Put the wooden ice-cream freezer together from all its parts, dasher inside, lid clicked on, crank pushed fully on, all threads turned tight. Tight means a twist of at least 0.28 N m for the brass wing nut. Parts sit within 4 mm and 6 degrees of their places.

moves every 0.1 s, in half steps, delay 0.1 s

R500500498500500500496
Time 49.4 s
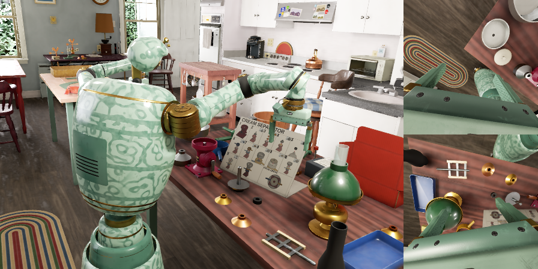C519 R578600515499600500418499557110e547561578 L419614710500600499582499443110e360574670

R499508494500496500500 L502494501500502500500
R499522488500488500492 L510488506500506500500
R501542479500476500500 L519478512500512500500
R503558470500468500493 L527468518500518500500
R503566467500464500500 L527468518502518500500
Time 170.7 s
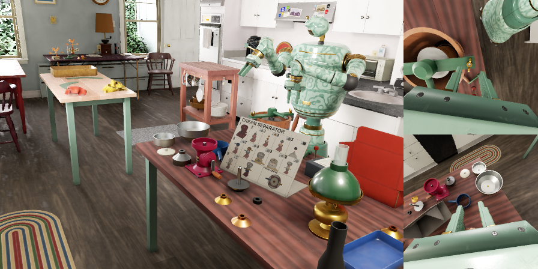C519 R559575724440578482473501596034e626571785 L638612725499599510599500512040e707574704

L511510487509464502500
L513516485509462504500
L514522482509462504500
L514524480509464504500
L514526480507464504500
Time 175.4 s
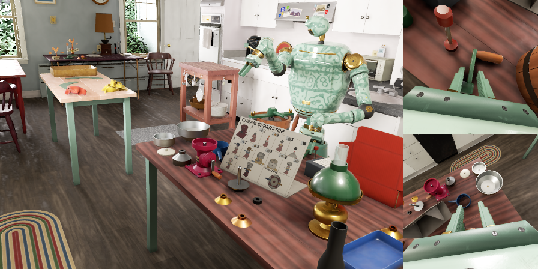C519 R559575724440578482473501596034e626571785 L657676690464577447417500556030e747620727

hold
hold
L500498500500500500470
hold
hold
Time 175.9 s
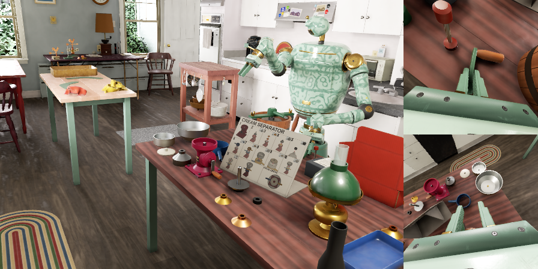C519 R559575724440578482473501596034e626571785 L657677690464577447417500556009e747620727

hold
R506504501501494498497 L500492500
R515514501503486493500e494520508 L500478500502502500500
R524524499504476491497e487534513 L500470502503512497500
R529532500506468488500e482538519 L503470503507524494500
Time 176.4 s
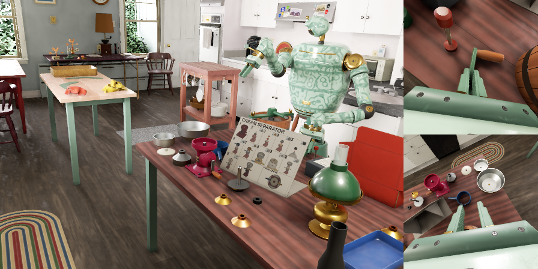C519 R562578724445580478464501593029e625575786 L657673690463578449419501559009e748619725

R533536499507464486497e476536522 L503474503510532491500
R535536500507464486500e471532525 L503476503512536489500
R535538500509464488500e467528526 L503476503512538489500
R533536501509464488500e469520526 L503476503509536488500
R535536502509464488495e480518519 L503476503507534488500
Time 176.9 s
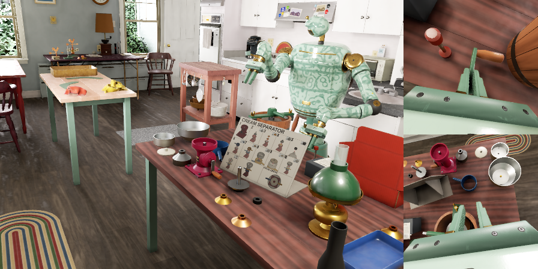C519 R571588723463587468435500576026e617583792 L658667691458586470442501582009e751609715

R536536504512464489500 L503476503507536488500
R534536504512464489497 L502478501507536488500
R533534503512464489500 L502478501507536486500
R533536503512464491497 L502478501505536485500
R534536504515464493500 L500476502503536485500
